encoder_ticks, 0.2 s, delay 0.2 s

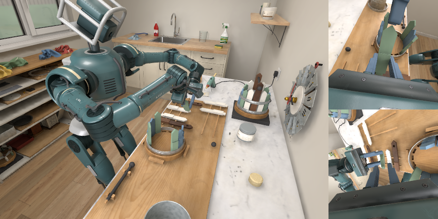R joints 93 31 -79 98 110 -65 66, 456 25 1097, 0 64 -77, 0 -77 -64, 24. L joints 83 54 -82 104 123 -57 -51, 456 93 1030, -1 -77 -64, -100 0 1, 30. Torso joints 399. Base. Camera 637 -705 1501, -30 80 -53, 93 36 2
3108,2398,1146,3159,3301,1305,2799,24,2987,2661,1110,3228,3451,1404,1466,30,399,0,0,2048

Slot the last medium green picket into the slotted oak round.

3078,2348,1106,3147,3249,1360,2818,24,2983,2661,1108,3227,3448,1407,1463,21,403,0,0,2048
